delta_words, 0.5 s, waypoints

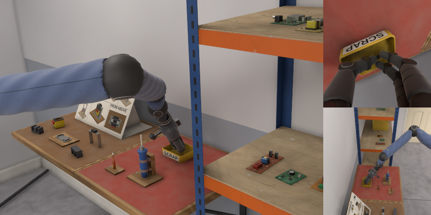R 23 765 1606, 28 85 44, -35 -34 87, 1, tips 0 -12 176, 15 16 178, -15 6 176. Base. Camera 800, -2 34 94, 100 7 0

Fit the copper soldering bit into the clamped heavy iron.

R up 10 tipaway 1 cw 1 open 26t500488500i500508500m500518502
